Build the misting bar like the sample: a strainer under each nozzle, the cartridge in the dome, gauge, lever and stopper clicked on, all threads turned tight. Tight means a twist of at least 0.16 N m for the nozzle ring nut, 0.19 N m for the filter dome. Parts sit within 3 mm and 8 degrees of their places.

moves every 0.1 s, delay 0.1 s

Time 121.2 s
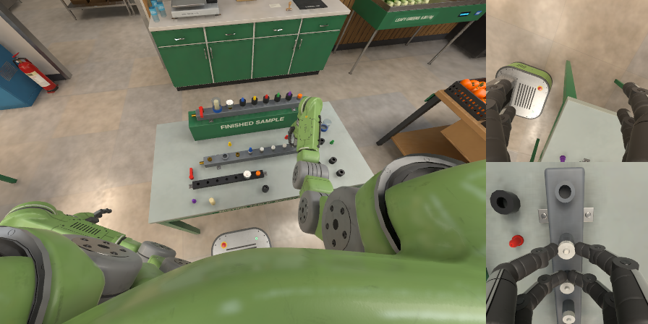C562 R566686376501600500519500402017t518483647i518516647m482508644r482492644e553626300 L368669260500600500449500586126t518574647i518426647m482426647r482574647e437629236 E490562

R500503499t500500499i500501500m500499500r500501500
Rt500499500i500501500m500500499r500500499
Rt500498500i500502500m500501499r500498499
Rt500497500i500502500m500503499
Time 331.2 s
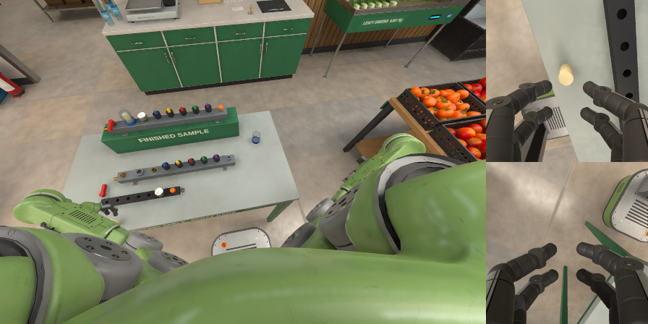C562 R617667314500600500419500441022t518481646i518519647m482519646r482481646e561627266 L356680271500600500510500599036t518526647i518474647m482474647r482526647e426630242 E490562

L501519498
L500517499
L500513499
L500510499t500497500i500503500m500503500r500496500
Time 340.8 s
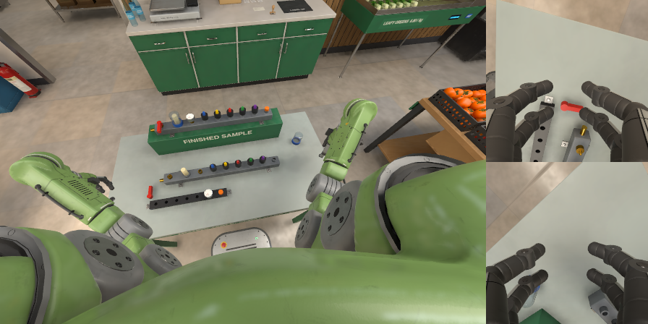C562 R595667356500600499460499408050t518467646i518533647m482533647r482467647e562623289 L355665290499600500456499590033t518524647i518475647m482476647r482524647e418624251 E490562

R476499544501484500500 L494505479500496499500
R477500544501485500500 L497504489
R478502544501485501500 L499501496
R478507543501484501500
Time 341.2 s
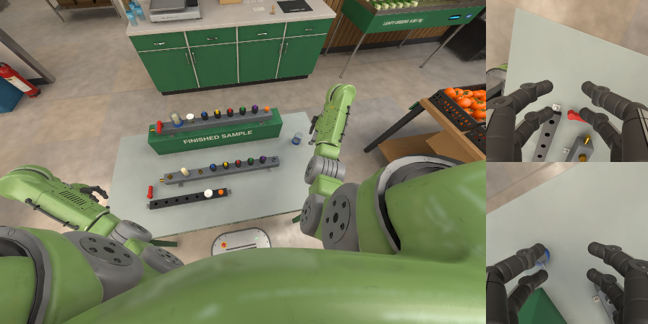C562 R584668375500600498483499401050t518467646i518533647m482533647r482467647e561617304 L354666285500600501453500588033t518524647i518475647m482476647r482524647e419625249 E490562

R480512540502484500500
R484517530502485500500
R490519520502486500500
R495517510502491500500
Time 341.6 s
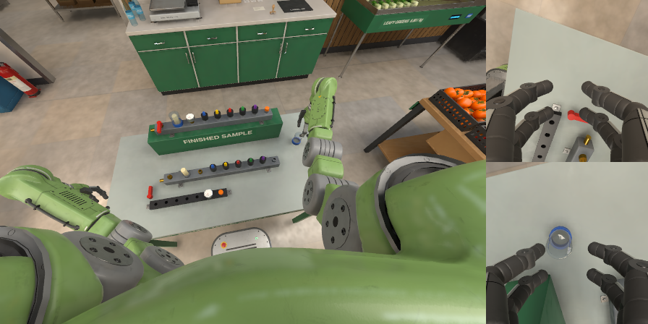C563 R577675389500600499506499400050t518467646i518533647m482533647r482467647e559611314 L354667284500600500453500588033t518524647i518475647m482476647r482524647e419625248 E490562

R499513503501496501500
R500507499501498501500
R501502499
hold
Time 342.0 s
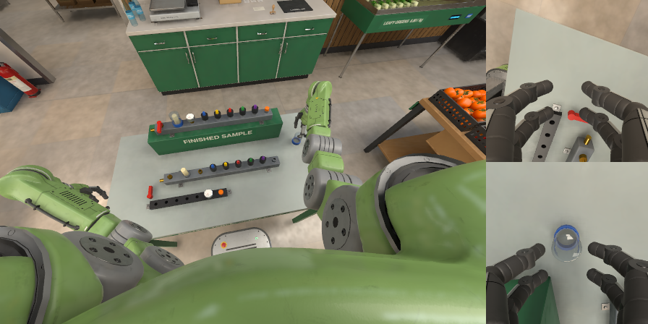C563 R576678390500600500511500401050t518467646i518533647m482533647r482467647e559611315 L354666284500600500453500588033t518524647i518475647m482476647r482524647e419625248 E490562

hold
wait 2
R502507499500500499500
R504515499
R503517498
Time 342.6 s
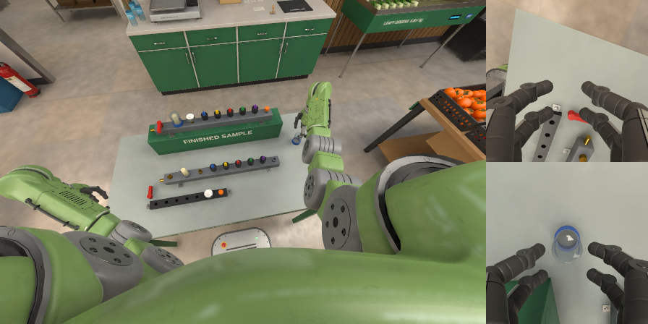C563 R577681391500600500511500401050t518467646i518533647m482533647r482467647e559612316 L354666284500600500453500588033t518524647i518475647m482476647r482524647e419625248 E490562

R502515499
R500513499
R500510499t500502500i500497500m500497500r500503500
R500506498t500508500i500492500m500492500r500508500
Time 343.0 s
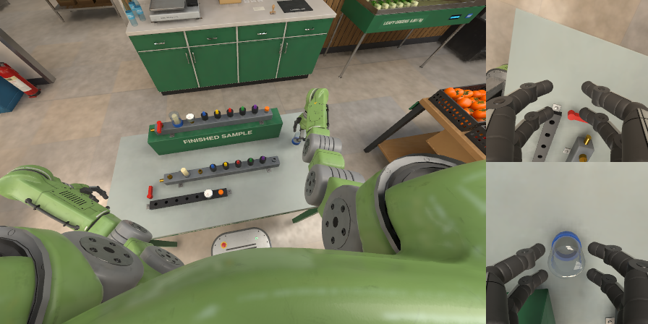C563 R577688391500600500511500401050t518467646i518533647m482533647r482467647e560612316 L354666284500600500453500588033t518524647i518475647m482476647r482524647e418625248 E490562

R501503498t500512500i500488500m500488500r500512500
Rt500504500i500493499m500494499r500506499
R500500499t500501500i500499500m500499500r500501500
Rt500501500i500499500m500499500r500501500
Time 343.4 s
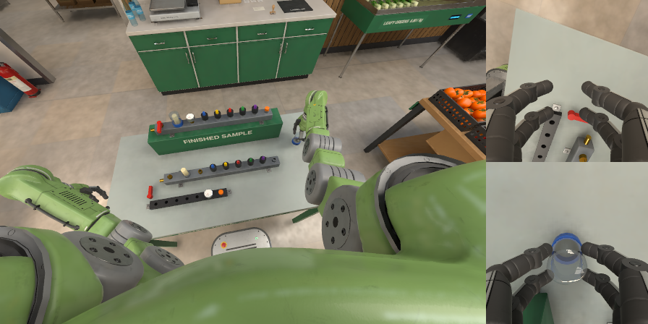C563 R577689390500600500511500401032t518476646i518524647m482524647r482476647e560612316 L354666284500600500453500588033t518524647i518475647m482476647r482524647e419625248 E490562

Rt500508498i500490497m500490497r500510497
Rt500514496i500481494m500481494r500519494
Rt500511497i500483495m500483495r500517495
R500497499i500485495
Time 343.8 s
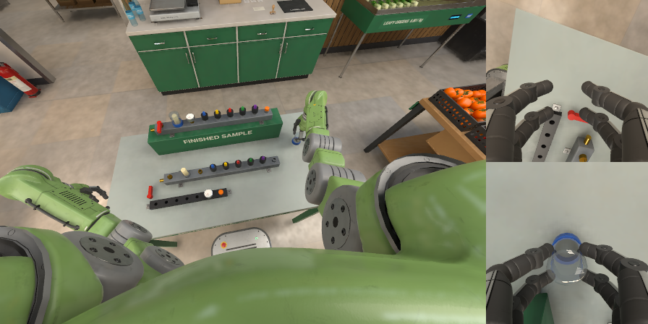C563 R577689390500600500511500401028t519478646i518522646m482523646r482477646e560612317 L354666284500600500453500588033t518524647i518475647m482476647r482524647e419625248 E490562

R500492499
R499484498500499500500
R496472496500494500500
R491461495500489500500
